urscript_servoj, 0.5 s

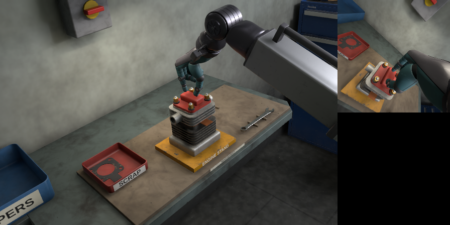R joints -17 115 203 -1 -78 1, 746 222 219, 0 -1 -100, 96 27 0, 11, tips 16 26 122, 15 68 123, 7 36 86, -9 31 78, -19 32 70. Torso joints 494. Base. Camera 31 644 658, 77 -37 -52, -49 -86 -11
servoj([-0.2913, 2.0028, 0.203, -0.0181, -1.3613, 0.0183])
rq_move(225)
set_thumb([0.016, 0.026, 0.122])
set_index([0.015, 0.068, 0.123])
set_middle([0.007, 0.036, 0.086])
set_ring([-0.009, 0.031, 0.078])
set_little([-0.019, 0.032, 0.070])
set_torso([0.494])
set_base([0.000, 0.000, 0.0000])

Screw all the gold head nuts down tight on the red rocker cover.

servoj([-0.2668, 1.9855, 0.187, 0.2491, -1.3855, -0.3802])
rq_move(229)
set_thumb([0.015, 0.027, 0.122])
set_ring([-0.009, 0.031, 0.077])
set_little([-0.018, 0.033, 0.071])
set_base([0.000, 0.000, -0.0003])
